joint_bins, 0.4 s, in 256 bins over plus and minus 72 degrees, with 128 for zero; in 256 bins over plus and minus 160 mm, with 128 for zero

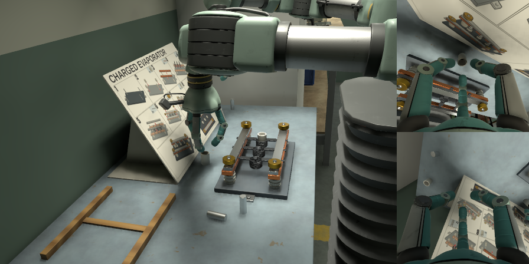R joints 96 48 -87 85 -130 117 89, 568 -333 1010, 8 -2 -100, 3 100 -2, 34, tips 0 -25 146, 22 12 146, -22 12 146. L joints 95 4 -103 77 -110 94 11, 530 -34 912, 0 0 -100, 85 -53 0, 34, tips 0 25 146, 22 -13 147, -22 -13 147. Torso joints 352. Base. Camera 272 738 1289, 31 -87 -39, -95 -30 -8

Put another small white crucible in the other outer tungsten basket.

129 120 124 85 130 119 98 61 128 128 128 128 128 128 128 128 128 128 128 128 128 128 128 128 63 128 128 128 128 128 128 128 128 128 128 128 128 128
